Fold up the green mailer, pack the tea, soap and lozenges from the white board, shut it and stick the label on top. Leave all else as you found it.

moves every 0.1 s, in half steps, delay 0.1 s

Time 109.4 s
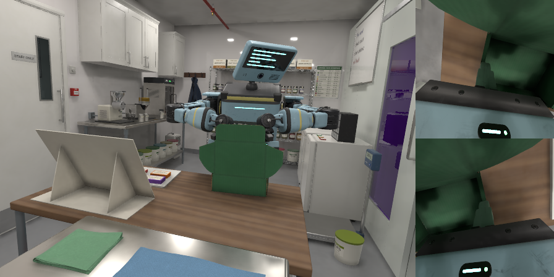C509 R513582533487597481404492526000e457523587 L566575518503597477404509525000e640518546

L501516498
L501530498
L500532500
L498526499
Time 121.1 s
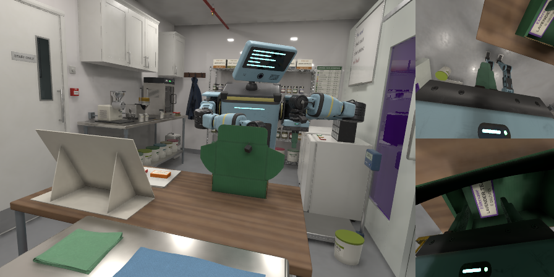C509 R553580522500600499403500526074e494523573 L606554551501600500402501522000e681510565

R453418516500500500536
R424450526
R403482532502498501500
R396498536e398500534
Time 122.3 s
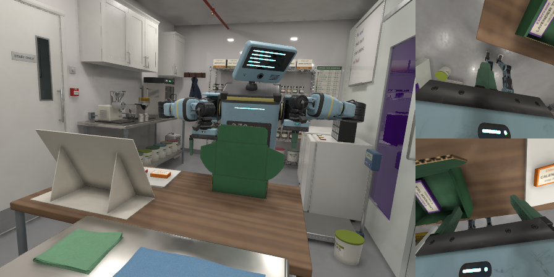C509 R492569543500600500403500523110e441519601 L606554551501600500402501522000e681510565

R393508526500498500500e449498567
R394512522e456496566
R392514522500498500500e460498565
R392514522
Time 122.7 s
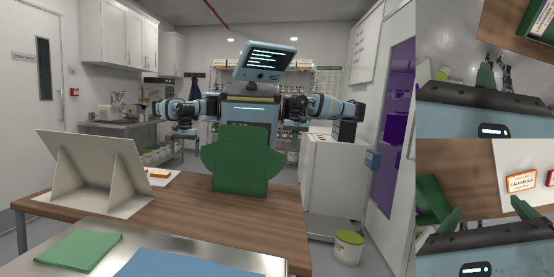C509 R468572548501600499402501521110e430519616 L606554550501600500402501522000e681510565

R393512520499498502500
R399512520
R414512518502498501500
R451506509
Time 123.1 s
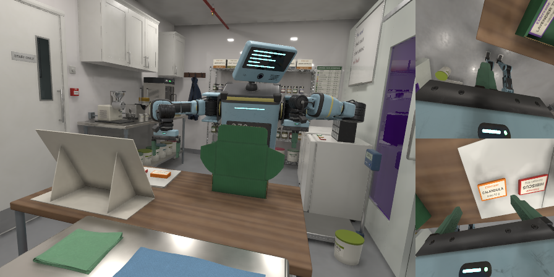C509 R447574553500600500402500520110e425520627 L606554551501600500402501522000e681510565

R482502503
hold
hold
R498528499
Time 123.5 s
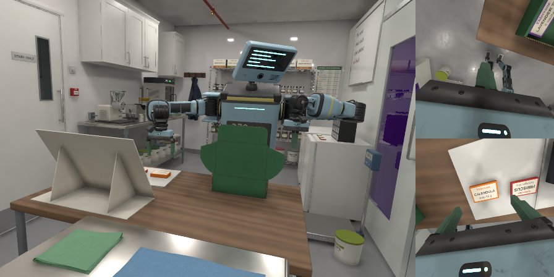C509 R445575553500600500402500519110e425520628 L606554550501600500402501522000e681510565

R496556501
R495568503500498500500
R495566503e501514503
R497558501
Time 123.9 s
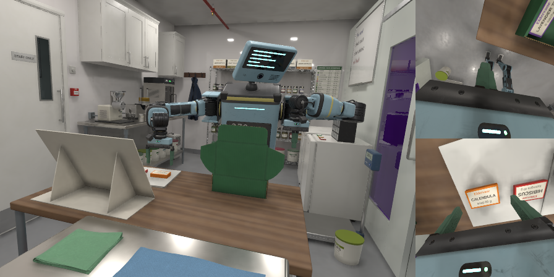C509 R443588554500600500402500518110e425524628 L606554550501600500402501522000e681510565

R500546500
R500546500
R499540497
R500524500
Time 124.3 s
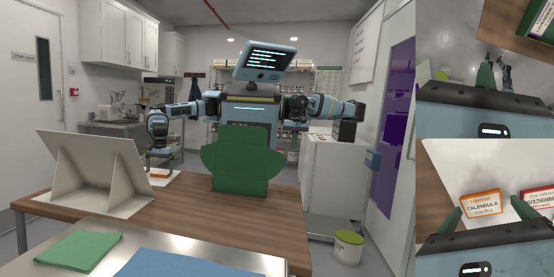C509 R443598554500600500402500519110e426527627 L606554550501600500402501522000e681510565

hold
hold
R500500500500500500495
hold
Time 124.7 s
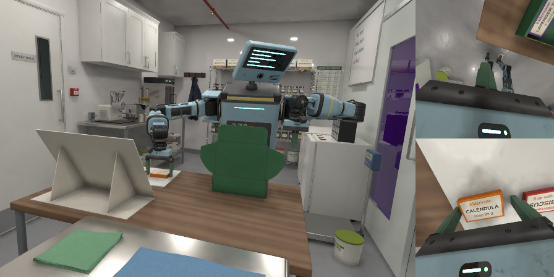C509 R443599554500600500402500519110e426527627 L606554551501600500402501522000e681510565

R500500500500500500495
R500500500500500500495
hold
R500500500500500500495
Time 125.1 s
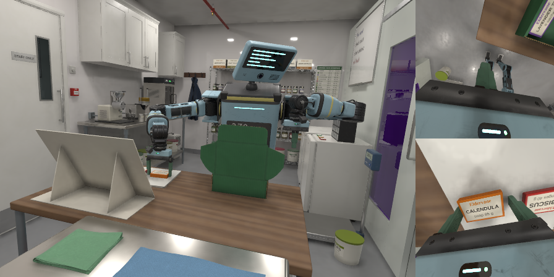C509 R443599554500600500402500519100e426527627 L606554551501600500402501522000e681510565

hold
R500500500500500500495
hold
R500500500500500500495
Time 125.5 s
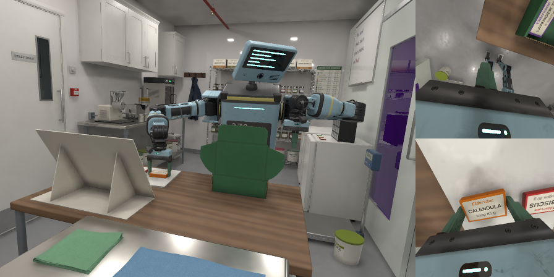C509 R443599554500600500402500519089e426527627 L606554550501600500402501522000e681510565

hold
R500500500500500500495
hold
R500500500500500500495
R500500500500500500504
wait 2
R500464500
R499428502
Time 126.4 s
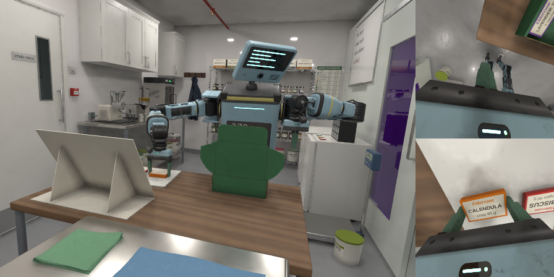C509 R443596554500600500402500518087e426527627 L606554550501600500402501522000e681510565

R500404500
R504402501e495464503
R520406496e500464494
R540420492
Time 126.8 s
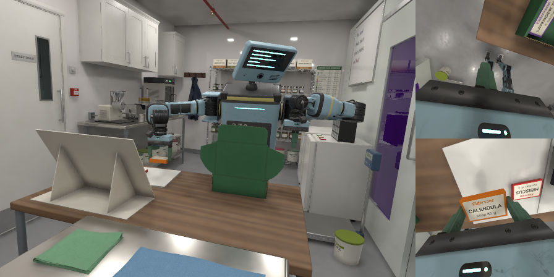C509 R445576553500600500402500519087e425519628 L606554551501600500402501522000e681510565

R568448486500502500500
R590478483
R599494480500502500500
R600498478500502500500e529498442
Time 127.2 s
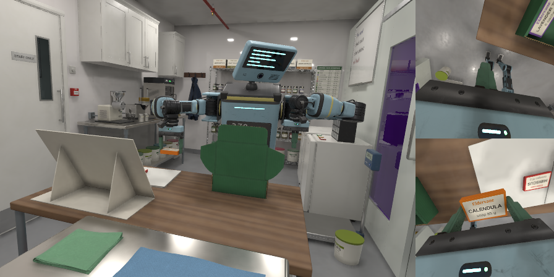C509 R463568550500600499402500520087e429518619 L606554550501600500402501522000e681510565

R600500478500502500500e532496441
R600500476500502500500
R599502473501502498500
R598502471501504498500
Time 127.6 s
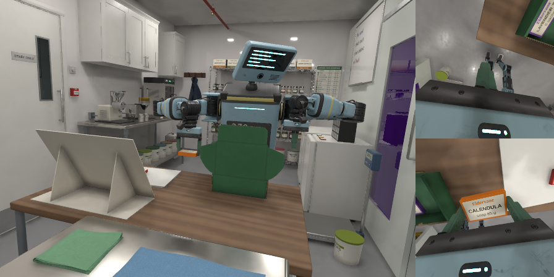C509 R485569544500600500402500522087e437518605 L606554551501600500402501522000e681510565

R597506466
R596508464498502499500e563500436
R593508461498502499500e568498440
R592508456e574502442
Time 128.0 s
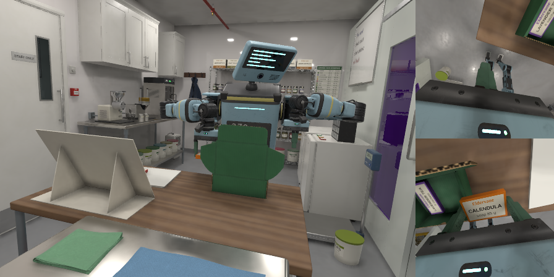C509 R506570536500600500403500524087e451519591 L606554550501600500402501522000e681510565

R590510456500502500500e579504446
R588512455500504500500e584504449
R583510458
R573510463
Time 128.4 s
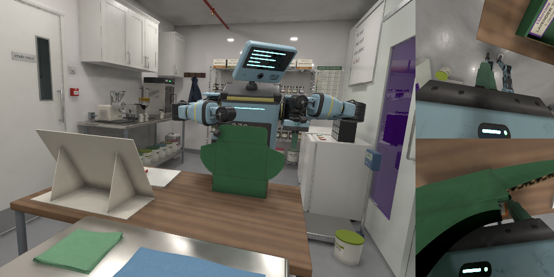C509 R525573526500600500403500526087e469520580 L606554550501600500402501522000e681510565

R543504478
hold
hold
hold
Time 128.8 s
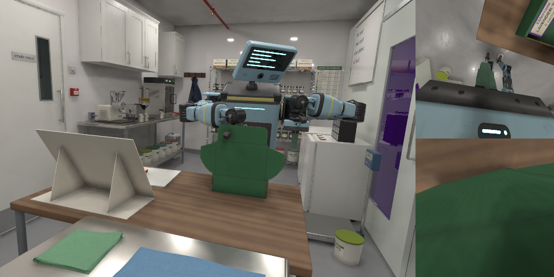C509 R530573524500600500403500526087e475520577 L606554550501600500402501522000e681510565

R500500500
hold
R499516502500502500500
R499546504
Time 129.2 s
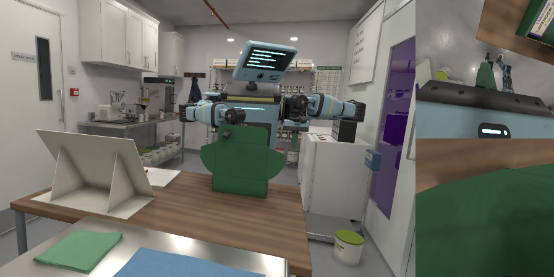C509 R530575524500600500404500526087e475521577 L606554550501600500402501522000e681510565

R498570506
R499578502
R500574500e505532504
R502564501e506524502
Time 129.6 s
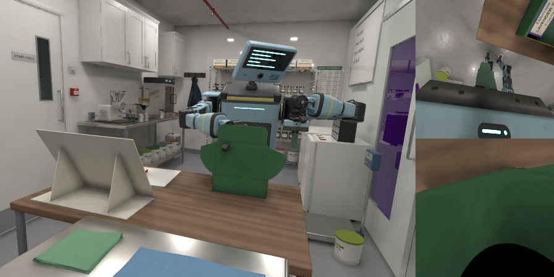C509 R530591524500600500404500527087e475529578 L606554550501600500402501522000e681510565

R500550500
R500542500
R501528498500500500510
hold
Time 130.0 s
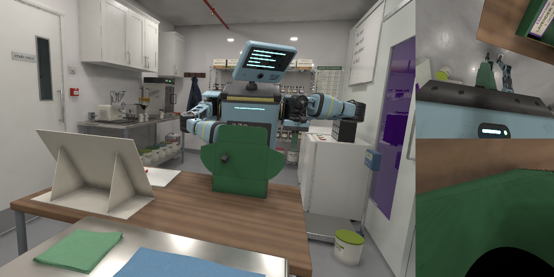C509 R530600524500600500404500526094e477534579 L606554550501600500402501522000e681510565

hold
hold
hold
hold
R500464500
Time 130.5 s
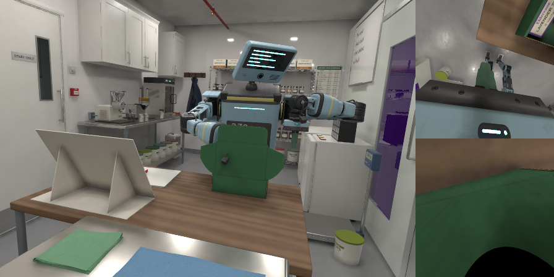C509 R530600524500600500404500526097e477534579 L606554550501600500402501522000e681510565

R499426502
R499404502
R499402504500502500476e489446496
R487404506
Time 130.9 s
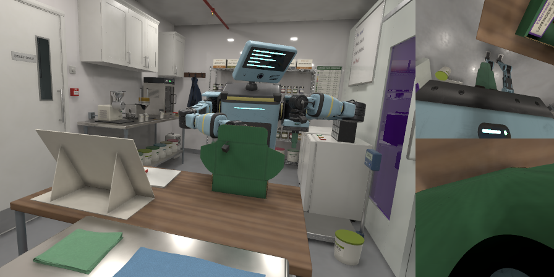C509 R530581525500600499404500527090e474524578 L606554551501600500402501522000e681510565

R472418514500506500500
R452446526500518500500
R431472537500530500500
R417490542502536501500
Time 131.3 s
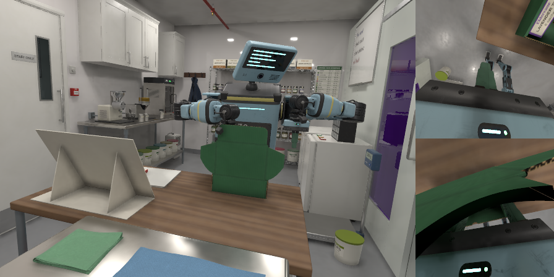C509 R520569530500600499408500539073e463519583 L606554550501600500402501522000e681510565

R412498545503536499500e423498551
R410502544501536498500e423496557
R409502542500536500500
R407504541502536501500
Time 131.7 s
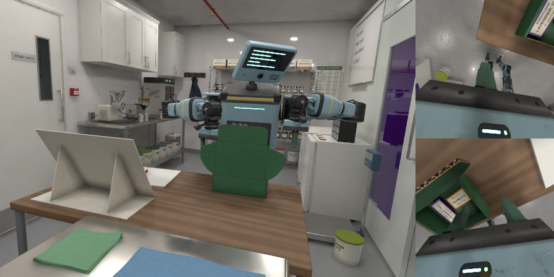C509 R500569540500600499422501563073e446519595 L606554551501600500402501522000e681510565

R406504537502536501500
R405506532500534500500
R404506530500534500500
R405506528502536501500e458496566
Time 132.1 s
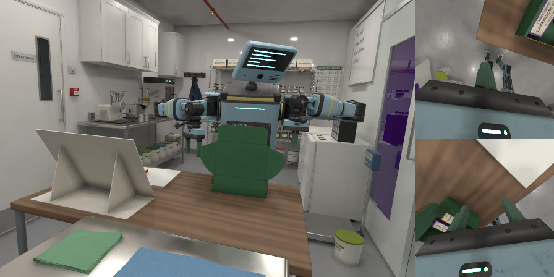C509 R480570547500600499442501581073e434520610 L606554550501600500402501522000e681510565

R401508527502536501500e463494564
R402508525500536500500e467496563
R402510525500536500500
R400506522500536500500
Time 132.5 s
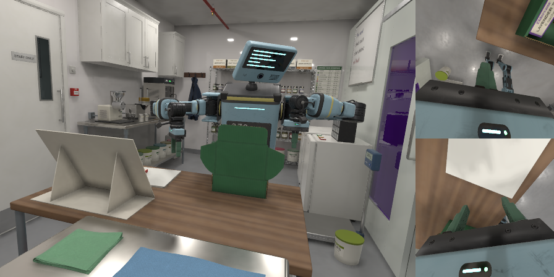C509 R458571553500600499467501594073e427519624 L606554550501600500402501522000e681510565

R402508523500536500500
R402508523500534500500
R400508522500534500500
R400508522500536500500
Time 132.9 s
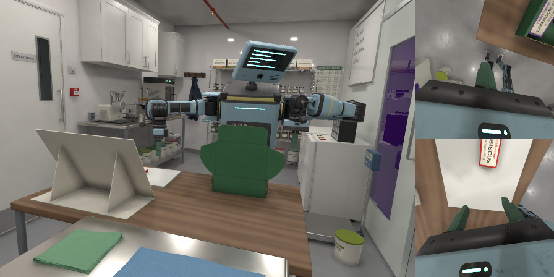C509 R436573558500600499493501600073e423519635 L606554550501600500402501522000e681510565

R402508523500536500500
R408508523500534500500e494492525
R422506519500528500500
R455502510499516502500
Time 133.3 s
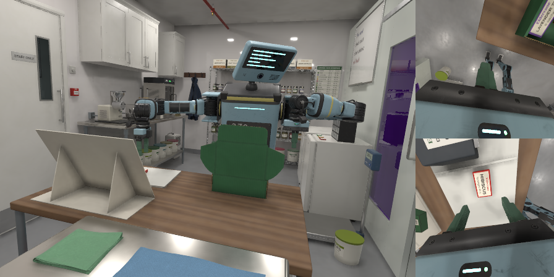C509 R416575563501600499518500598073e422519641 L606554551501600500402501522000e681510565

R484502503
hold
hold
R496526501500502500500
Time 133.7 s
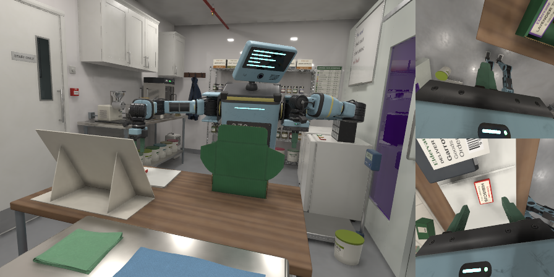C509 R414575564500600499520501598073e422519641 L606554550501600500402501522000e681510565

R492554499500504500500
R490568499500504500500
R490566499500504500500
R494558500
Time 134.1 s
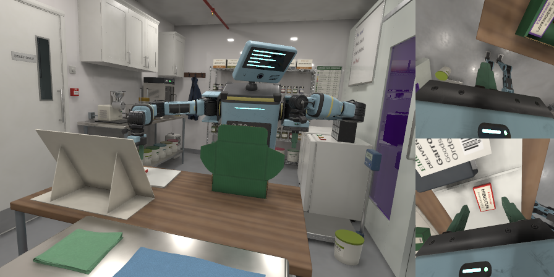C509 R412588564500600500523500597073e422522640 L606554550501600500402501522000e681510565

R497548501
R500544500
R500542500
R500524500
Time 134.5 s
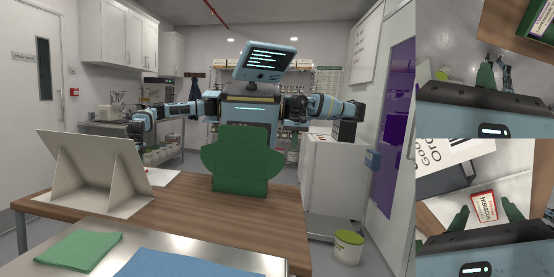C509 R412598564500600500523500597073e423526638 L606554551501600500402501522000e681510565

R500508500
hold
R502500501500500500495
hold
R500500500500500500495
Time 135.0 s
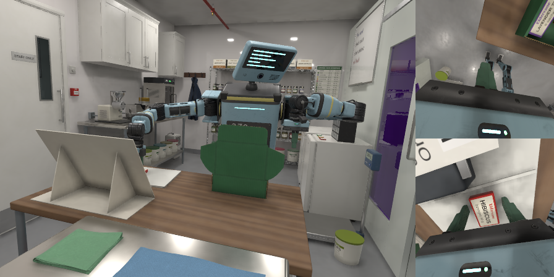C509 R412599564500600499523501597068e423526638 L606554551501600500402501522000e681510565

hold
R500498500500500500495
hold
R500500500500500500495
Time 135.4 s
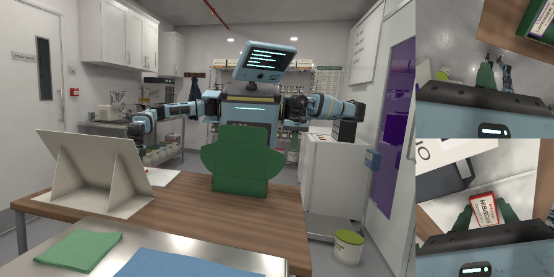C509 R412599564500600500523500597059e423526638 L606554550501600500402501522000e681510565

hold
R500500500500500500495
hold
R500500500500500500495
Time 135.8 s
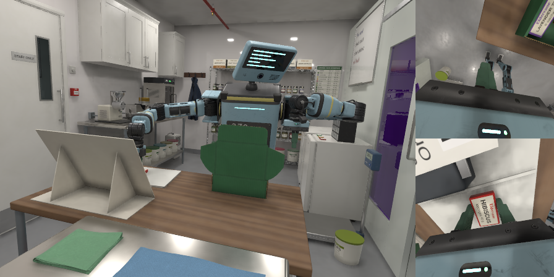C509 R412599564500600500523500597050e423526638 L606554550501600500402501522000e681510565

hold
R500500500500500500495
R500500500500500500504
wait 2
R513464500
R523428499
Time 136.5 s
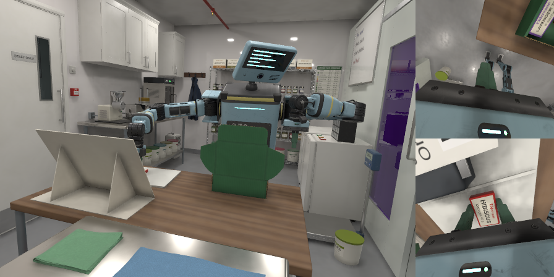C509 R413596564500600500523500597049e422525639 L606554550501600500402501522000e681510565

R519404500e495466509
R512398502
R522406497501494498500
R541424490502488501500
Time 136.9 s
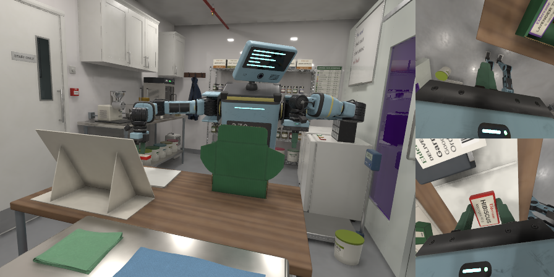C509 R417575564500600499522501598049e422519641 L606554551501600500402501522000e681510565

R569450482502478501500
R592476477500470500500
R600494476500468500500
R603500474500466500500e512498458
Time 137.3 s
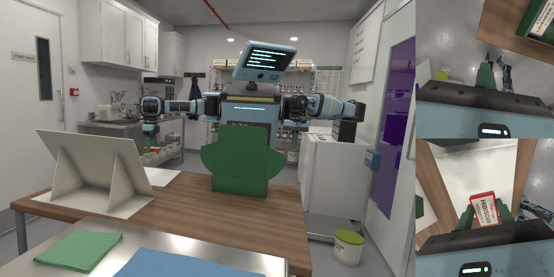C509 R436568559499600499502501600049e423518635 L606554550501600500402501522000e681510565

R603500474501466498500e514498452
R603500474501468498500e517500447
R605502475500468500500
R605496473498468499500
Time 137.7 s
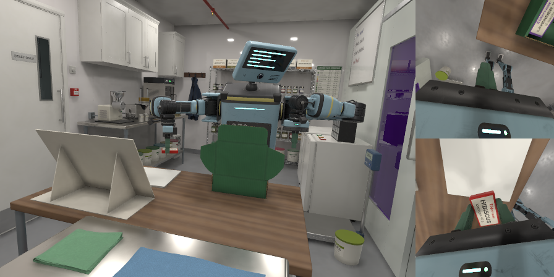C509 R458568553500600499477500597049e427518623 L606554550501600500402501522000e681510565

R603500474500468500500
R603500474500466500500
R604502473500466500500e543498432
R602502472500468500500e548496431
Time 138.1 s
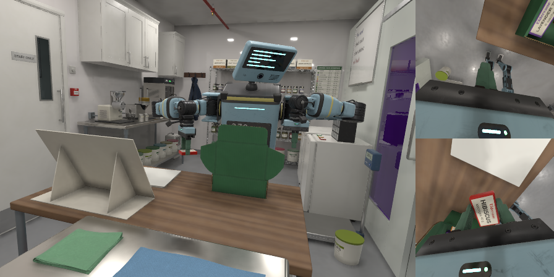C509 R481569547500600500453500588049e435519609 L606554550501600500402501522000e681510565

R602502470500468500500e554500431
R602506470501468498500e560504431
R601502468499468497500
R601506468500468500500
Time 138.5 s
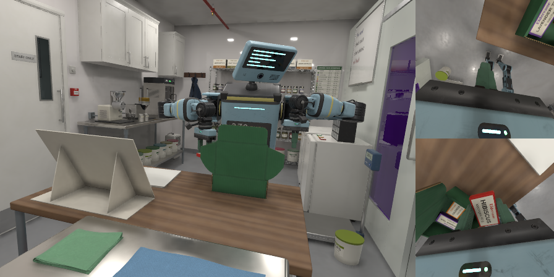C509 R504570540500600500433500574049e448519594 L606554550501600500402501522000e681510565

R600506465500468500500
R600508463498468499500
R600508463498468499500e586498450
R600508465500468500500e590494456
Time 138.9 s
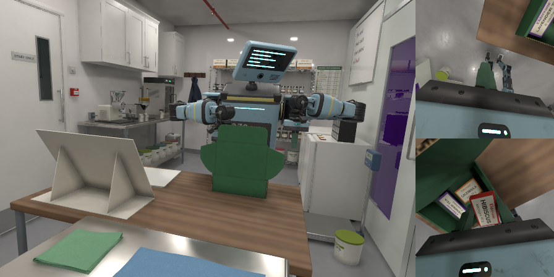C509 R526571532500600500417500555049e466520581 L606554550501600500402501522000e681510565

R602506466500466500500
R600508465498468499500
R593508467498470499500
R579506471498474499500
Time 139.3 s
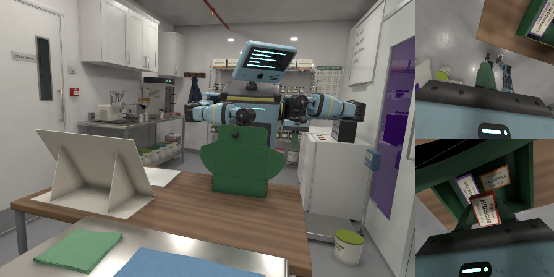C509 R547573525500600500406500534049e488520574 L606554550501600500402501522000e681510565

R547502484498484499500
R514500494
hold
hold
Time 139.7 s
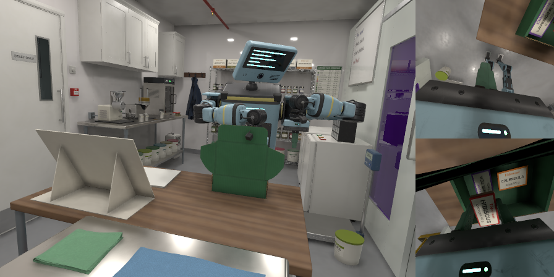C509 R553573523500600499404500527049e494520573 L606554551501600500402501522000e681510565

hold
hold
R501526498
R501554496
